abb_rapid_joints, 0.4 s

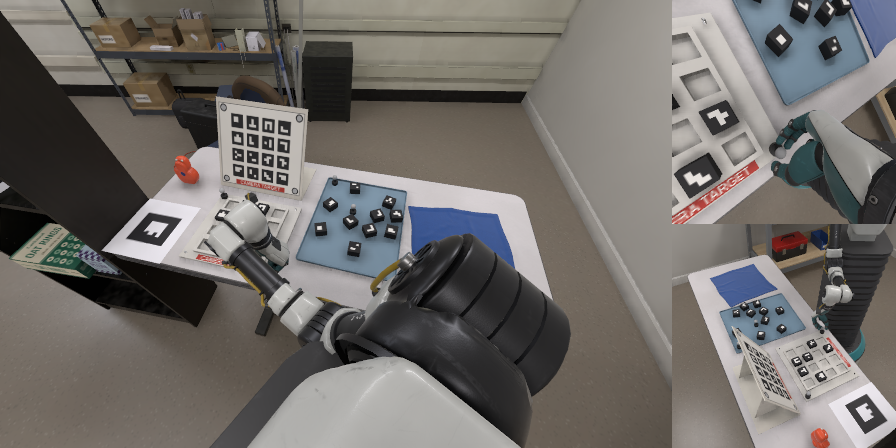R joints 18 -3 87 -11 -110 125, 449 -232 51, 28 38 -88, -54 -70 -47, 26, tips 15 26 125, 24 67 125, 6 67 125, -10 41 62, -21 39 57. Torso joints 415. Base. Head -50 51. Camera 43 -61 732, 40 -48 -78, -77 -64 0
MoveAbsJ [17.6,-3.2,87.0,-10.6,-109.7,125.3], vmax, fine, tool0;
g_MoveTo 25.6;
Set_thumb [14.9,26.5,124.7];
Set_index [24.0,66.7,125.4];
Set_middle [6.3,67.5,125.2];
Set_ring [-9.8,40.9,62.1];
Set_little [-21.3,39.4,56.8];
Set_torso [415.0];
Set_base [0.0,0.0,0.0];
Set_head [-50.1,51.1];

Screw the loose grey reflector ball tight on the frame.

MoveAbsJ [17.1,-1.5,87.5,-10.6,-101.7,72.3], vmax, fine, tool0;
g_MoveTo 25.0;
Set_thumb [14.8,26.6,124.7];
Set_index [23.9,67.1,125.4];
Set_middle [6.3,67.1,125.1];
Set_ring [-9.8,40.9,65.1];
Set_little [-21.4,39.5,58.6];
